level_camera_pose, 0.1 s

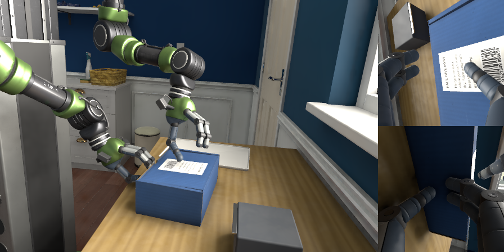R -93 329 696, 91 34 -24, 33 -94 -8, 14, tips 0 -16 146, 12 15 147, -12 15 146. L 18 241 660, 29 70 -65, -66 64 38, 62, tips 0 41 146, 12 -38 147, -12 -38 146. Base. Camera 378, 2 27 96, 100 -6 0
R477582424591534476533406492014t500500500i500500500m500500500 L504560415529570435434564538062t500500500i500500500m500500500 B500500500

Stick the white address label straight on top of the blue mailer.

Rt500500499i500501501m500500501 L513563409529570435434564539061t500498500
